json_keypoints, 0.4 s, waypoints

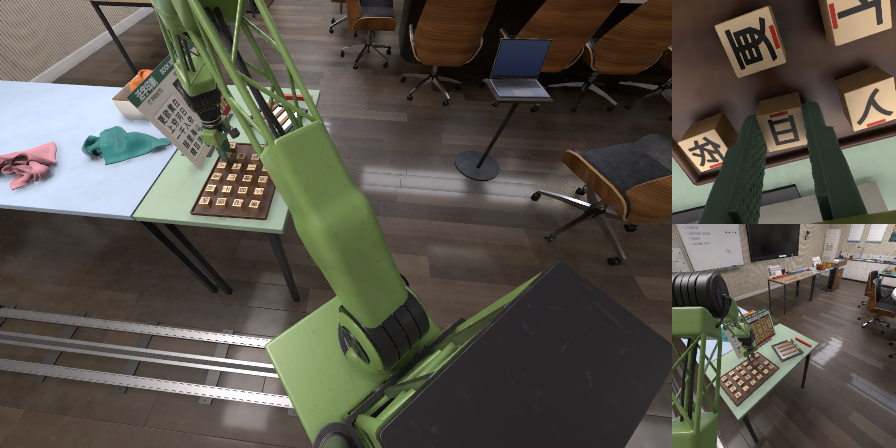R 844 52 18, 0 0 -100, -73 69 0, 27. Base. Camera -1 154 669, 47 -33 -82, -57 -82 0
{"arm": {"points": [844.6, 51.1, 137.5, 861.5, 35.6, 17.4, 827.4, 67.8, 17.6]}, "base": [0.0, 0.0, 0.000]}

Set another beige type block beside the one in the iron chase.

{"arm": {"points": [852.2, 45.9, 167.5, 867.3, 32.3, 47.6, 838.0, 59.7, 47.5]}, "base": [0.1, 0.0, 0.000]}
